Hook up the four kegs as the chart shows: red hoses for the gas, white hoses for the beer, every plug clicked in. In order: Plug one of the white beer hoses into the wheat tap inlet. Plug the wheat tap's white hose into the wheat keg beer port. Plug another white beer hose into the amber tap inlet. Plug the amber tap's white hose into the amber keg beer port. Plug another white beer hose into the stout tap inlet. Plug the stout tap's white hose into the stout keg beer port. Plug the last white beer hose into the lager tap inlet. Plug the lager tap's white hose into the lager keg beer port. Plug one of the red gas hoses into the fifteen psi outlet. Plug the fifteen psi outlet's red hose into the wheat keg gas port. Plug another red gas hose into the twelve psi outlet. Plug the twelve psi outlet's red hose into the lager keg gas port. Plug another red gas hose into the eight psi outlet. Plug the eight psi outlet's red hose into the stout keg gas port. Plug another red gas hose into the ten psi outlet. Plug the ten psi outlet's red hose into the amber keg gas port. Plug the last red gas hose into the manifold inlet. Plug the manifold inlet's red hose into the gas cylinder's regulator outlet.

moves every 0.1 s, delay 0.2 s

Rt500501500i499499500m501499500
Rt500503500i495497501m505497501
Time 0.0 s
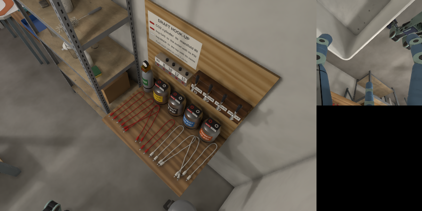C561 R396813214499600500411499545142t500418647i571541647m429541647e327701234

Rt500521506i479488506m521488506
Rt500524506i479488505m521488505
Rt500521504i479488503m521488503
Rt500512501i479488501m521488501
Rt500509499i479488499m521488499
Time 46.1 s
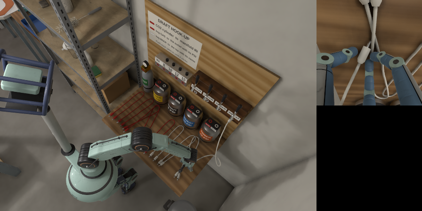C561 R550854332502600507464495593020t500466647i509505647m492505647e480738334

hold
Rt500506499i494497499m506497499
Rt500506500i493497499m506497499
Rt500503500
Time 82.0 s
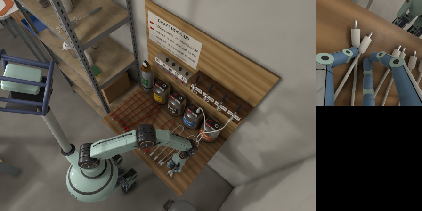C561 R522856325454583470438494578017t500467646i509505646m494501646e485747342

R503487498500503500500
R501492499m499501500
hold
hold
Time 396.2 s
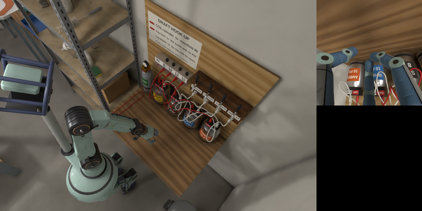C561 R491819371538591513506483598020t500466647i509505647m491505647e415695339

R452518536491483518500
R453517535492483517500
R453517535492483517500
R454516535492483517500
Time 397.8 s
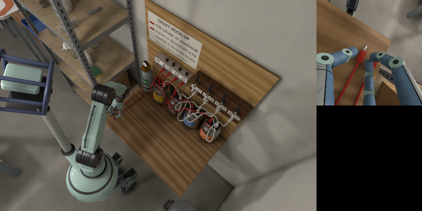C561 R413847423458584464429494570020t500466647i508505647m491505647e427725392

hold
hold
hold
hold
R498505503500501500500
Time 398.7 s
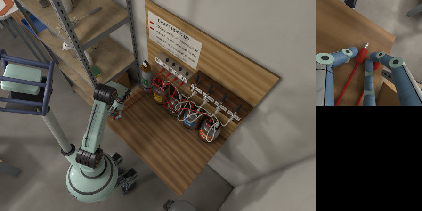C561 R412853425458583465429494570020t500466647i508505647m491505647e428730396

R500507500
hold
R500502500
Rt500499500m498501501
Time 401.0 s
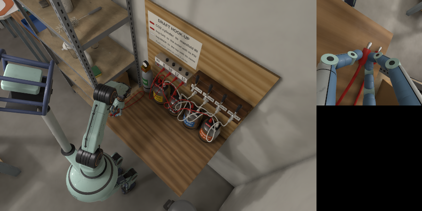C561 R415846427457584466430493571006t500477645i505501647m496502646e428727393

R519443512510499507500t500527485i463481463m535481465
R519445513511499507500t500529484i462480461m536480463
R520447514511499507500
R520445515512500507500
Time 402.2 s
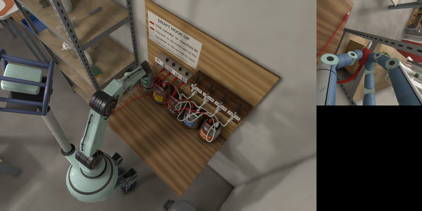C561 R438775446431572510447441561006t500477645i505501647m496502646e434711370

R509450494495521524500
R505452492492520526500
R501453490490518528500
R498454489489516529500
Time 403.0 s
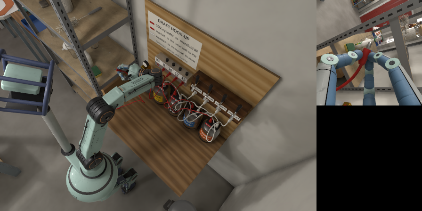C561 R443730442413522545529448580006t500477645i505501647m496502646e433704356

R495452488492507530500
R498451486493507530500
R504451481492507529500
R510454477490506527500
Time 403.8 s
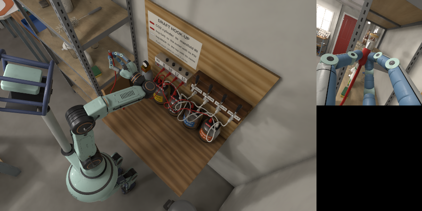C561 R444689428431472567565516574006t500477645i505501647m496502646e415695340

R522500473475504519500
R525510477476505517500
R527528488480507511500
R528544501485507503500
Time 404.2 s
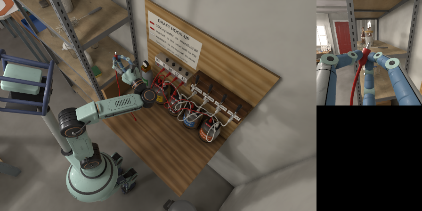C561 R454685416443479579559557557006t500477645i505501647m496502646e408694336

R524555510489505500500
R518558515490503500500
R514557518490502504500
R514554522489501508500
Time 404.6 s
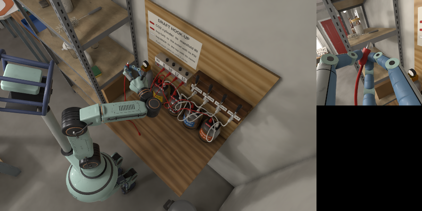C561 R465702415452494587557574537006t500477645i505501647m496502646e412695338

R516549530490503512500
R519542538492505514500
R521535544494507516500
R523529546495509516500
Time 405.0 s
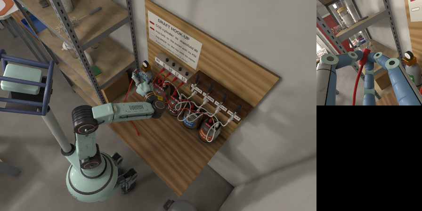C561 R471725425454501589548584524006t500478644i505501647m496503646e422697342

R522529548496510517500
R521530548496510517500
R519534546494509518500
R516537541494508517500
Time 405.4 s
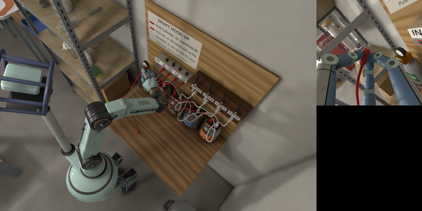C561 R480740445464498593528595513006t500478644i505501647m496503646e434703350

R513542534495507514500
R510544524496504509500
R507537514498502504500
R505529507t500525486i464481464m533480466
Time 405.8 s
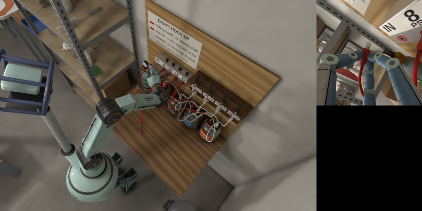C561 R488757463474499597506600502006t500478644i505501647m496503646e443711360

R503518503499501501500t500526486i463481463m534480465
Rt500528485i462481461m535480463
hold
hold
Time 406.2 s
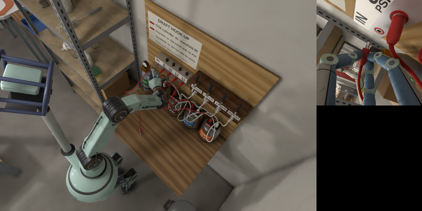C561 R489769467476501597503600500006t500478645i506501647m497502646e448716365

hold
hold
hold
hold
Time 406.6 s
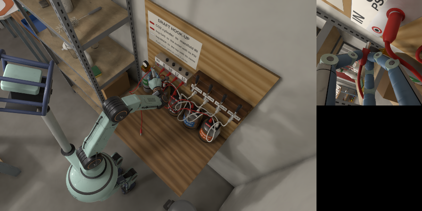C561 R489769467477501597502600499006t500478644i506501647m497503646e448716365

hold
hold
hold
hold
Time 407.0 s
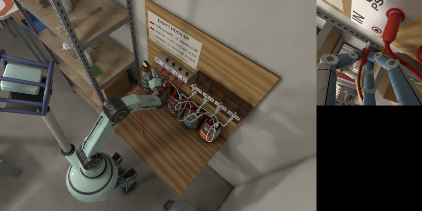C561 R489769467477501597502600499006t500478644i506501647m497503646e448716365

hold
hold
hold
hold
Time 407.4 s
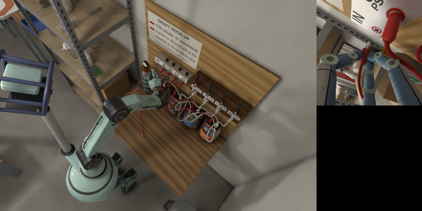C561 R489769467477501597502600499006t500478644i506501647m497503646e448716365

hold
hold
R505500504500499504500
R509499508499498508500
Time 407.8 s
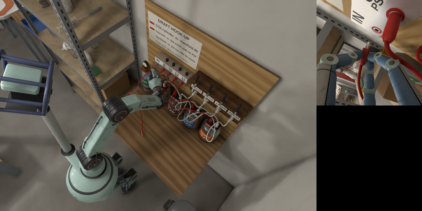C561 R489769467477501597502600499006t500478644i506501647m497503646e448716365

R511499509498498510500
R511500509498498510500
R509501508
R508501508500499503500
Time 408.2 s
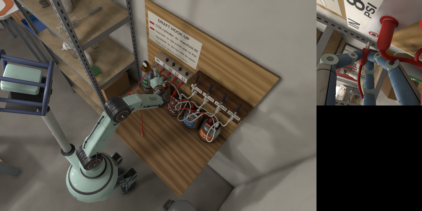C561 R492769469475501597493600497006t500478644i505501647m497502646e450718366

R507501507
R506500506
R505500505
hold
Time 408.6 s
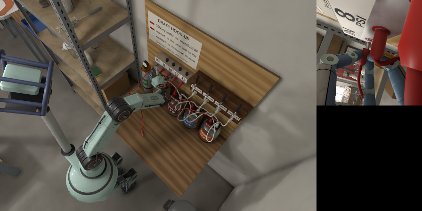C561 R494769471475501597488599496005t500478644i505501647m496503646e451720367

hold
hold
hold
hold
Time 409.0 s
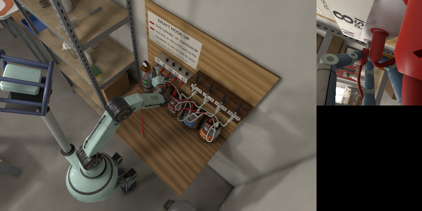C561 R494769471476501597487599496005t500478644i505501647m496503646e452720368

R501500500
R498500498
R497499496
R497499495
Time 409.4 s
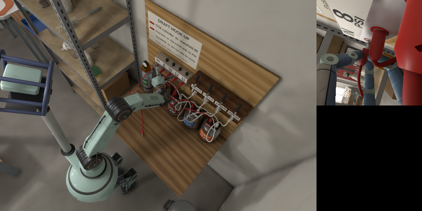C561 R494769471476501597487599496005t500478644i505501647m496503646e451719367

R498499497
hold
R501498500
hold
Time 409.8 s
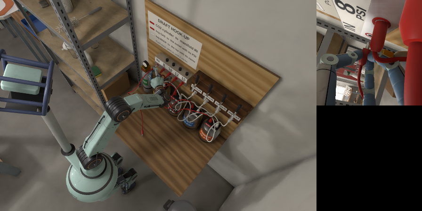C561 R492769469475501597487599496006t500478644i505501647m496503646e451718367

hold
hold
hold
hold
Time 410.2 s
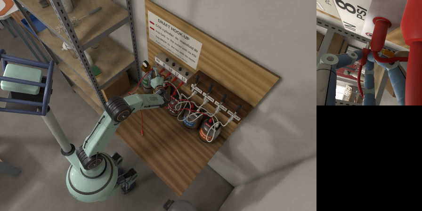C561 R492769469474501597487599496006t500478644i505501647m496503646e451718366

hold
hold
R503499505
R504500510501500499500
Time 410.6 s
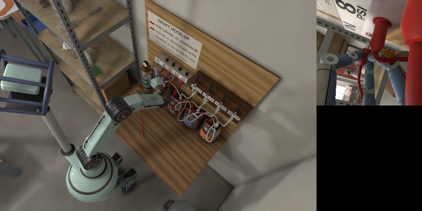C561 R492769469474501597487599496006t500478644i505501647m496503646e451718366

R505500510
R505500507
R505499505
R505499505
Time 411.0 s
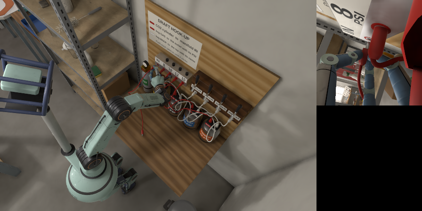C561 R493769472475500597488599496006t500478644i505501647m496503646e451720368

hold
hold
hold
hold
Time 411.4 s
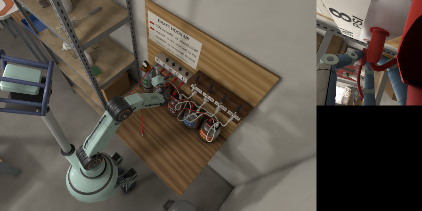C561 R494769472476500597488599497005t500478644i505501647m496503646e452720368

hold
hold
hold
hold
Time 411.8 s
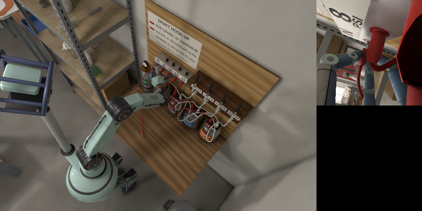C561 R494769472476500597488599497005t500478644i505501647m496503646e452720368

hold
hold
R500499501
R498499498
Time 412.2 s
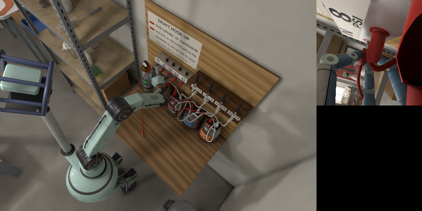C561 R494769472476500597488599497005t500478644i505501647m496503646e452720368

R496499496
R495498494
R497498496
hold
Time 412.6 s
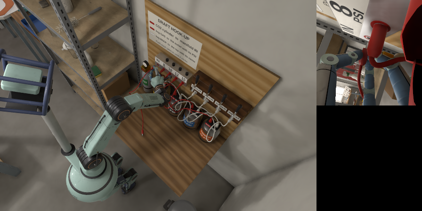C561 R492770471475500597488599496006t500478644i505501647m496503646e451719368

hold
hold
hold
hold
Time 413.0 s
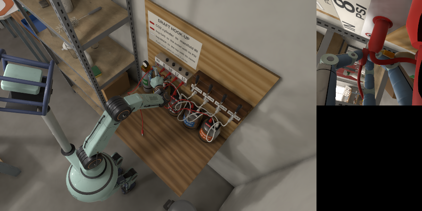C561 R492769470475500597488599497006t500478644i505501647m497503646e451719367

hold
hold
hold
hold
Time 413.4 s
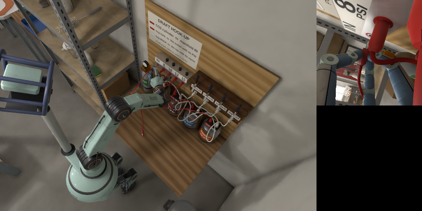C561 R492769470475500597488599497006t500478644i505501647m497503646e451719367

hold
hold
hold
hold
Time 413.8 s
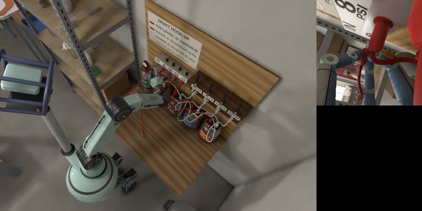C561 R492769470475500597488599497006t500478644i505501647m497503646e451719367

hold
hold
hold
hold
hold
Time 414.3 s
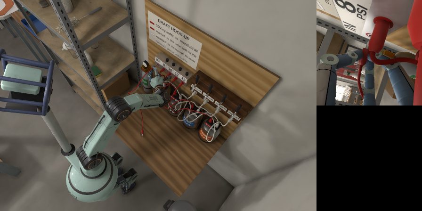C561 R492769470475500597488599497006t500478644i505501647m497503646e451719367

hold
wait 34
R493499490498499498500
R486498481495499496500
R485496479490499491500
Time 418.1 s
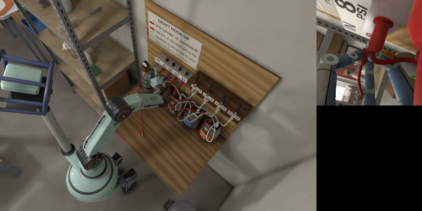C561 R491769470475500597488599497006t500478644i505501647m497503646e451719367

R486495482486499486500
R490495488484499484500
R493494492482500482500m535480463
R497494496481500481500t500517490i462486463m535485465
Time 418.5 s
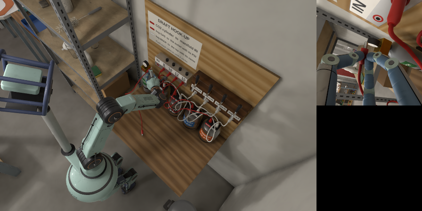C561 R485768461475519595503598481000t500488641i506495646m497497645e443710360

R499494498482500482500t500493506i498507501m500505502
R500497499489500488500
R500499499496500496500t500496504
R501500500t500502501
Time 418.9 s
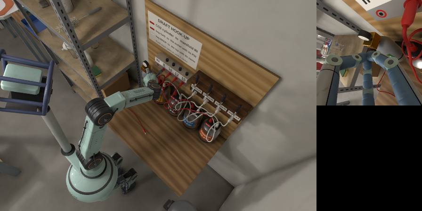C561 R484767460484547586528586458002t500485644i507498647m495499646e433704355

Rt500504500
Rt500505500
Rt500504500
Rt500504500
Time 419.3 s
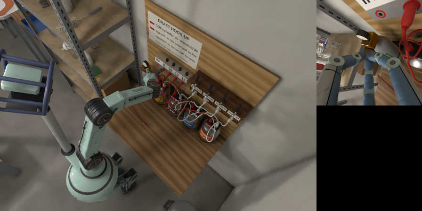C561 R484767459484549586529585456003t500485646i507502648m494502648e432703354

Rt500504500
Rt500498501i502503499m497502499
Rt500486499
Rt500487499i501502499
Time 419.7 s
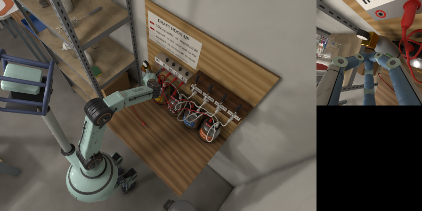C561 R484767459484549586529585456001t500490647i507503648m494503648e432703354

Rt500484500m499501500
Rt500487501
hold
Rt500496500
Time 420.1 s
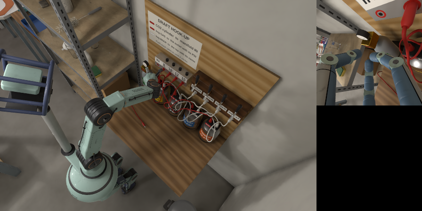C561 R484767459484549586529585456016t500472647i508505647m491505647e432703354

hold
hold
hold
hold
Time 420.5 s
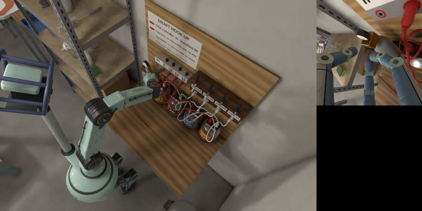C561 R484767459484549586529585456020t500466647i508505647m492505647e432703354

hold
hold
hold
hold
